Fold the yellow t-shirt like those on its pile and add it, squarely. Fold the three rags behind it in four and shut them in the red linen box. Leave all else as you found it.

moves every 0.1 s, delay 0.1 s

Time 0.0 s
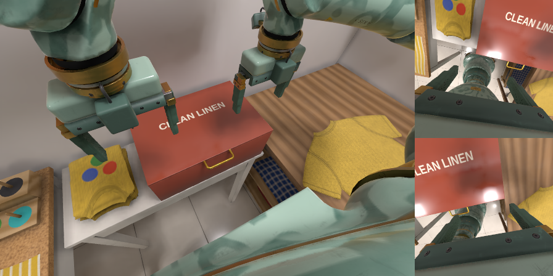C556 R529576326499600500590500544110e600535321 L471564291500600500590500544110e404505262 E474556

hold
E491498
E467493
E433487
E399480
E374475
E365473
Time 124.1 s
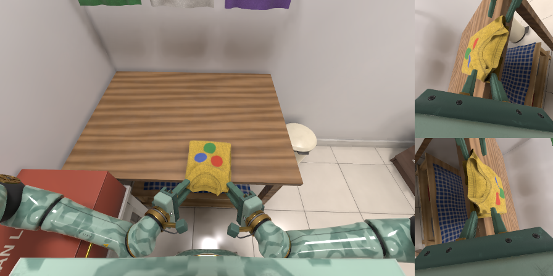C555 R517646302453537580501410543031e607593258 L483646304550537578499591457030e396587275 E500554

R498502489501496501500 L497505488501504498500
R497502490501496501500 L496506486500504498500
R498499501500501500500 L497499500500500500500 B500500500
R498498505
R497498503500501499500
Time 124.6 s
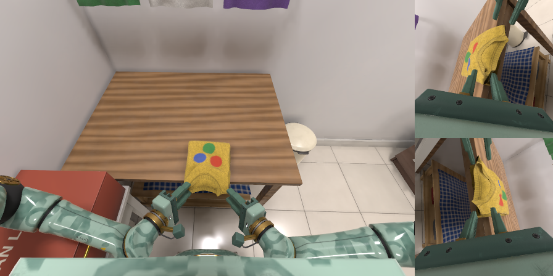C555 R516647299449535579501409542031e607593257 L484645302554534577500591459030e395587275 E500554

R498499500 L497502500
hold
L499498500500500500500
L501496500
L502494500
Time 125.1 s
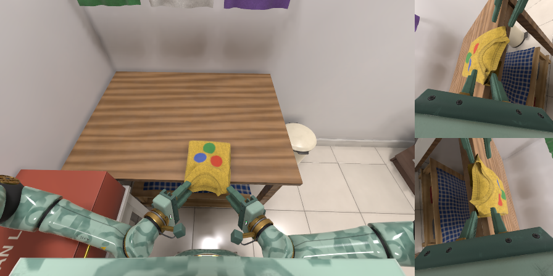C555 R517647299449535579501409542031e608593257 L485644302554534577500591459030e395587275 E500554

L502493500
hold
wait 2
R500500500
hold
L500500500
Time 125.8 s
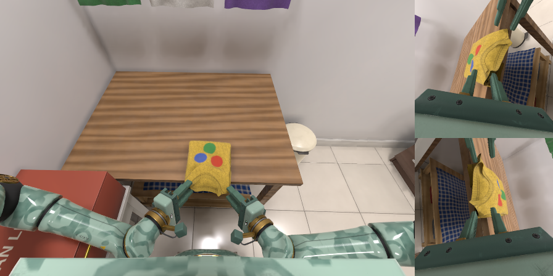C555 R517647299449535579501409542031e608593257 L486642302554534577500591459030e395586275 E500554

R499500501 L499500501 B499499501
R499500502 L499499502 B498498503
R499500502500501500500 L499499503500501500500 B497497504
R499500502 L499500504 B497496504
R498500503500501500500 L498500505500501500500 B496495505
R498500505500502500500 L498500506500501500500 B495494507
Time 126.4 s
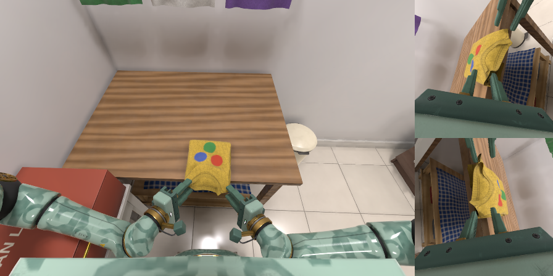C555 R516647300450536579501409542031e607594258 L485643304555534576500591459030e395585276 E500554

R498499505 L498500506500502500500 B494493508
R497499505500502500500 L497500506500502500500 B494492508
R497500505 L497500508500502500500 B493491509
R497500506500502500500 L497499509500502500500 B493491510
R497499507500502500500 L497499509500502500500 B492490510
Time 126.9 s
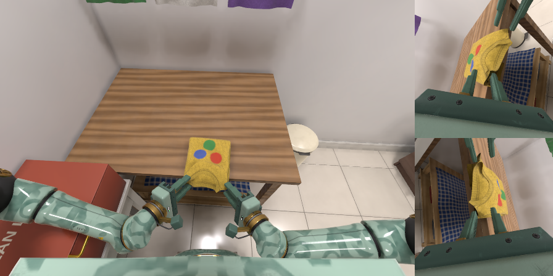C555 R515647303452536580502409542031e605595258 L484643308558534574499591459030e394582277 E500554

R496500507500502500500 L497500509500502500500 B491490511
R497500508500502500500 L497500510500502500500 B491489512
R496500508500503500500 L497500510500503500500e499491507 B491488513
R496500509500503500500 L497500512500503500500e500490508 B490488513
R496500509500503500500 L497499512500503500500 B490488513
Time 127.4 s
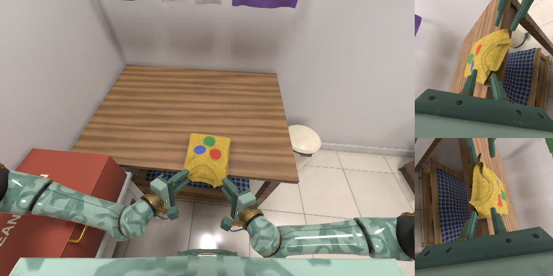C555 R513647307456536583504409541031e602597259 L482643313561534572497591459030e393578280 E500554

R496499509500503500500 L496499511500502500500 B490487514
R496500509500503500500 L496500513500502500500 B489486514
R497499510500503500500 L498500513500503500500 B489486514
R497499509500503500500 L497499513500503500500 B489486515
R496500510500503500500 L496500513500503500500 B489486515
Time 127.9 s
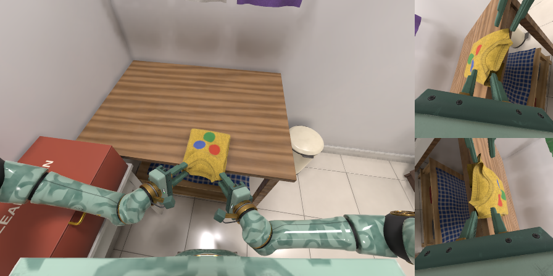C555 R511647313460535585507409541031e598599261 L480643320564534569495591460030e392574282 E500554

R496500510500503500500e493502507 L497500513500503500500 B489486515
R496499510500503500500 L498499513500503500500 B489487515
R497500510 L498500513500503500500e503492507 B489487515
R497499510500503500500 L497499513500503500500 B489486515
R497499510500503500500 L498499513500503500500 B489486514
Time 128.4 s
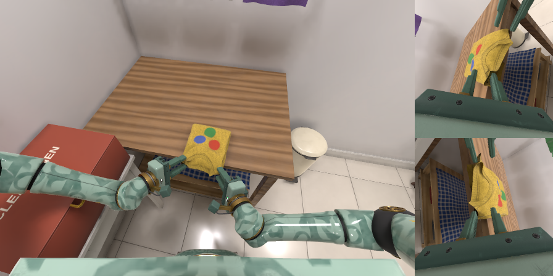C555 R509647318464535586508409541031e595600263 L479643327568534565493591460030e393570285 E500554

R498500510500503500500 L499500513500503500500 B489487514
R497500510500503500500 L498500512500502500500 B490487514
R497499509 L498500511500502500500 B490488513
R498500508500502500500 L499499511500503500500 B491488512
R498499508500502500500 L499499511 B491489512
